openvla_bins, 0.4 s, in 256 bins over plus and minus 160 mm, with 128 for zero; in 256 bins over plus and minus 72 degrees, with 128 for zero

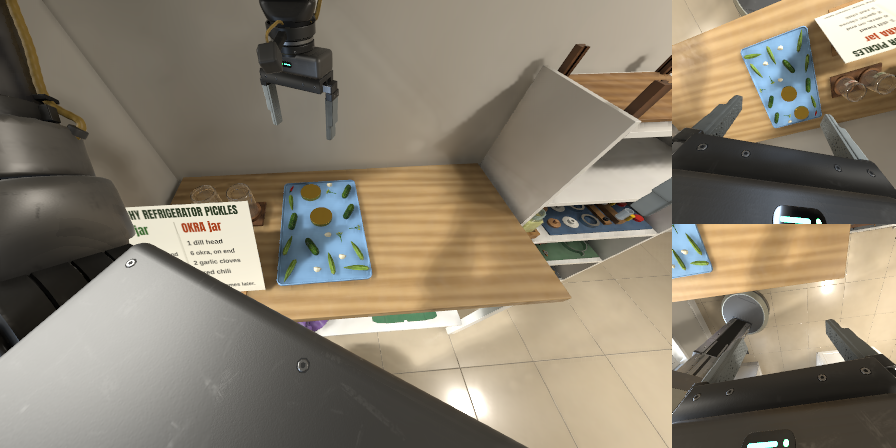R 456 -33 289, 0 59 81, 98 -14 10, 110. L -64 -193 434, 0 60 80, -90 -35 26, 110. Base. Head 26 53. Camera 720, 0 -59 -80

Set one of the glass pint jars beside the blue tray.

94 131 184 153 120 125 255 71 107 164 128 140 144 255 128 128 128 128 128
